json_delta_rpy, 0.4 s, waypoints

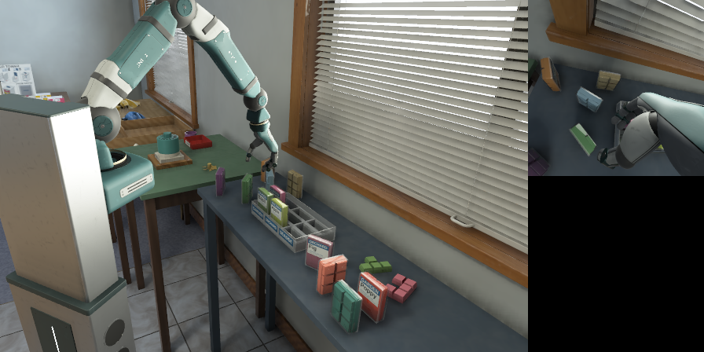R 532 -205 165, -4 49 -87, 37 -80 -47, 48, tips 15 15 124, 21 78 125, 4 79 126. Base. Camera -582 -727 643, 84 37 -39, 41 -91 2

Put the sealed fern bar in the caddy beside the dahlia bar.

{"arm": {"position": {"x": 16.7, "y": 41.0, "z": -21.4}, "rotation": {"roll": 5.3, "pitch": 10.0, "yaw": -7.7}, "thumb": {"thumb_x": 0.1, "thumb_y": -0.2, "thumb_z": 0.0}, "index": {"index_x": -0.1, "index_y": -0.1, "index_z": 0.0}, "middle": {"middle_x": 0.1, "middle_y": -0.2, "middle_z": 0.2}}}
